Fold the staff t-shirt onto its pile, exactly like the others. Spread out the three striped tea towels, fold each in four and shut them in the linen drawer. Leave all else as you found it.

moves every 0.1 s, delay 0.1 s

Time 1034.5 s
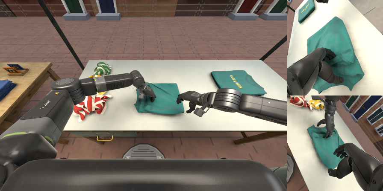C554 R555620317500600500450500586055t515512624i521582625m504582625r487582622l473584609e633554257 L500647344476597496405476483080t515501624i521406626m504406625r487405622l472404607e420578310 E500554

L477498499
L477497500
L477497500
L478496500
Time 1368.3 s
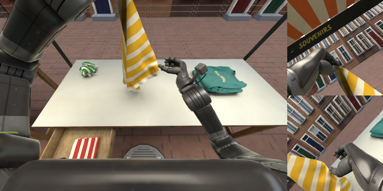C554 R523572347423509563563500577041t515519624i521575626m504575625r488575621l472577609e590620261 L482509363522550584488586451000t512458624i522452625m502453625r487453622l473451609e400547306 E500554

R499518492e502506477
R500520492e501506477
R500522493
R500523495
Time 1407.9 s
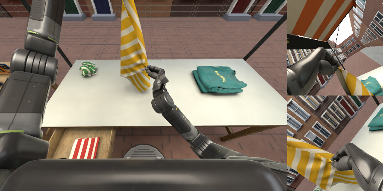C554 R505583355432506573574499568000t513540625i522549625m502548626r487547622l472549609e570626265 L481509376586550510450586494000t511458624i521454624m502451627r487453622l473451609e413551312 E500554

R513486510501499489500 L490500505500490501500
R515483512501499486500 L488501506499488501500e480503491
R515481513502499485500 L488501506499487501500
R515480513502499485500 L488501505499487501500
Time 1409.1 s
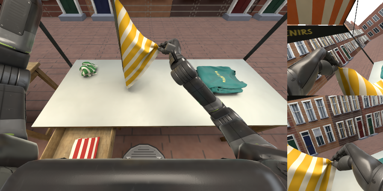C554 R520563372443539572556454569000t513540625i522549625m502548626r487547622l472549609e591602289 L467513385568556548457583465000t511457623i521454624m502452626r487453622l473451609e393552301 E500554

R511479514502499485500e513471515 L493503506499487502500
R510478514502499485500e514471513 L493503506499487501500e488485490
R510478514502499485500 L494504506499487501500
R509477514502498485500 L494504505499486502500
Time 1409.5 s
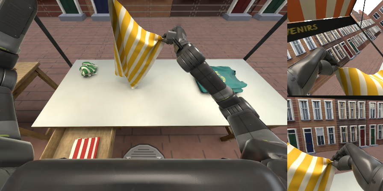C554 R525553380453550573542440568000t513541625i522549625m502549626r487547622l472549609e596588296 L463515389555558560463581455000t511457623i521453624m502452626r487453622l473451609e387546296 E500554

R509478514502498485500 L494505505499487502500
R509478514502499486500 L495505506499487501500
R508478514502499486500 L496505506498487501500
R508477514502499485500 L496505506498486501500
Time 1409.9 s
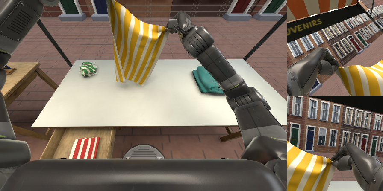C554 R528546386461556573529432568000t513541624i522550626m502549626r487547622l472549609e598580299 L460518392544560567470580448000t511457623i521453624m502452626r487453622l473451609e386543294 E500554

R508477514502499485500 L496505506499487501500
R508477514502499485500 L496506506499487502500
R506477514502499485500 L496506506499486502500
R506476514502499485500e499472507 L497506506499486501500
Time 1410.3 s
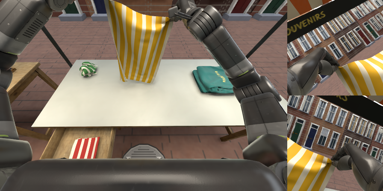C554 R532536393474562574510425566000t513542624i522550626m502549626r487547622l472549609e599567303 L457521396527563573480578441000t511457623i521453624m502452626r487453622l473451609e389545297 E500554

R505475514502499485500e499471506 L498507506499487501500
R505476514502499486500 L498507505499487502500
R503480511502499489500 L499506504499489502500
R502485507501499492500 L499504502499492501500
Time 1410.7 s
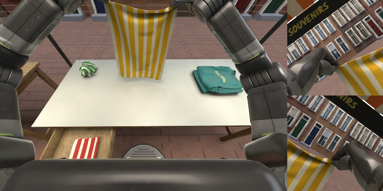C554 R534527399486564575494424564000t513543624i522550626m502550627r487547622l472549609e597556306 L456524399513564576490577437000t511457623i521453624m502452626r487453622l473451609e392546300 E500554

R501491503501500495500 L500502501500496500500
hold
hold
L500498498
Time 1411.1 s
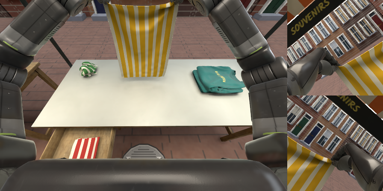C554 R535525400489564576490423564000t513543624i522550626m502550627r487547622l472549609e597554306 L456525399510564576492577436000t511457623i521453624m502452626r487453622l473451609e393547301 E500554

hold
hold
hold
B505500500
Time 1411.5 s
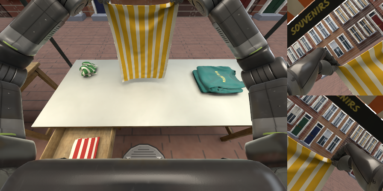C554 R535525400489564576490423564000t513543624i522550626m502550627r487547622l472549609e597554306 L456525399510564576492577436000t511457623i521453624m502452626r487453622l473451609e393546301 E500554

B516501501
B528501502
B538501503
B543501503
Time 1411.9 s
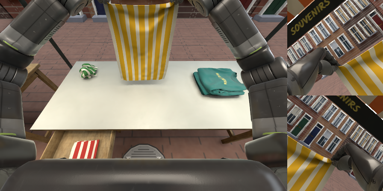C554 R535524401489564576490423563000t513543624i522550626m502550627r487547622l472549609e597554307 L456524400510564576492577437000t511457623i521453624m502452626r487453622l473451609e394547302 E500554

B543502503
B536501503
B526501502
B512500501
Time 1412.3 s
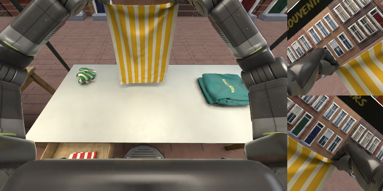C555 R535526400489565575490424564000t513543624i522550626m502550627r487547622l472549609e597554302 L456526399510565575492576436000t511457623i521453624m502452626r487453622l473451609e394546297 E500554

hold
hold
hold
hold
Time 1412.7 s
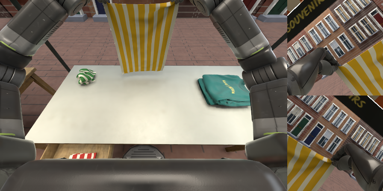C554 R535524400489564576490423563000t513543624i522550626m502550627r487547622l472549609e597554308 L456524399510564576492577437000t511457623i521453624m502452626r487453622l473451609e393546302 E500554

hold
hold
hold
hold
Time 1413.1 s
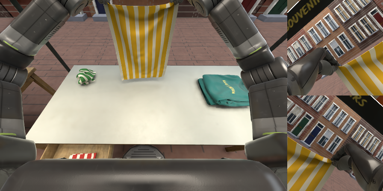C554 R535526400489564576490424564000t513543624i522550626m502550627r487547622l472549609e597554306 L456526399510564576492576436000t511457623i521453624m502452626r487453622l473451609e393546300 E500554

hold
hold
hold
R502500507 L502500508
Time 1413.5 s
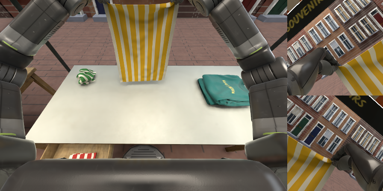C554 R535525400489564576490423564000t513543624i522550626m502550627r487547622l472549609e597554307 L456525399510564576492577436000t511457623i521453624m502452626r487453622l473451609e393546301 E500554

R505500514 L503500516
R508500522 L504500523
R509500526500501500500 L503500528
R507500528 L503500530501501500500
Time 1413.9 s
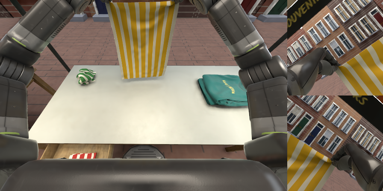C554 R537526407489565576491424564000t513543624i522550626m502550627r487547622l472549609e595553308 L457526407510564576492576436000t511457623i521453624m502452626r487453622l473451609e397546304 E500554

R505501528 L502501530
R503504529 L500504530
R501507531 L500506531
R500510531 L500510532
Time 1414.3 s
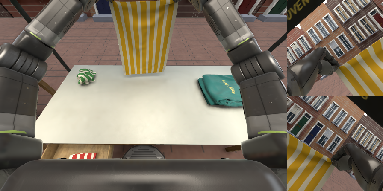C554 R539527420489565575491424564000t513543624i522550626m502550627r487547622l472549609e588552311 L457527420511564576491577436000t511457623i521453624m502452626r487453622l473451609e406546309 E500554

R500513529 L500513530e525497511
R501517519 L500517519
R501519507 L500518506
R500523494 L499523493500500500500
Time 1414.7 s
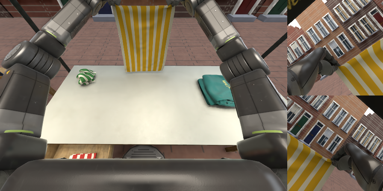C554 R539535431489565575491424564000t513543624i522550626m502550627r487547622l472549609e580551313 L458534431511564576491577436000t511457623i521453624m502452626r487453622l473451609e414546312 E500554

R500524484e514522494 L499524484
R500527479e518525491 L499526480
R501527478e517525490 L500527478
R500524478499500500500e515521490 L500524478499500500500
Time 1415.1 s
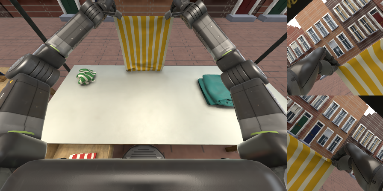C554 R538546424489564576491423564000t513543624i522550626m502550627r487547622l472549609e587562310 L457546424511564576491577437000t511457623i521453624m502452626r487453622l473451609e407557309 E500554

R500522478498500500500e514518490 L500523478498500500500
R500521476498500500500e514517489 L500521477
R500521475498500500500e514516488 L500521475498500501500
R500519475 L500519474498500501500
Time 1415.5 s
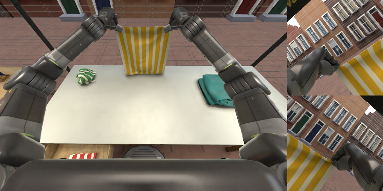C554 R539555416489566575491425565000t513543624i522550626m502550627r487547622l472549609e592569307 L457555416511565575491576435000t511457623i521453624m502452626r487453622l473451609e402562306 E500554

R500520474498500499500 L500521474498500500500
R500520475498500499500 L500520475498500500500e487510489
R500521476498500500500 L500521476498500500500
R500521477498500500500 L499521477498500500500
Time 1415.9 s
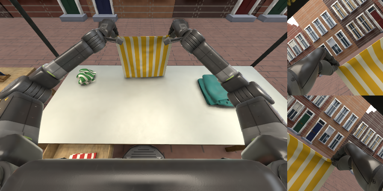C554 R538565405490568573491426567000t513543624i522550626m502550627r487547622l472549609e599577300 L457565405510568573491574433000t511457623i521453624m502452626r487453622l473451609e395569299 E500554

R500521477498500500500 L499521477498500500500
R500521476498500499500 L500521476498500501500
R500522476498500499500 L500522476498500501500
R500522477498500500500e510509487 L500522477498500500500
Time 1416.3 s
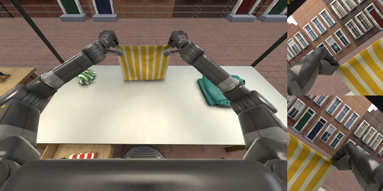C554 R538574395490570571490428569000t513543624i522550626m502550627r487547622l472549609e603583294 L457574395510570571490572431000t511457623i521453624m502452626r487453622l473451609e390575294 E500554

R500522477498500500500 L500522477498500500500
R500522477498500500500 L500522477498500500500
R500522478498500499500 L500522478498500501500e492506488
R500523478498500499500 L500522478498500501500
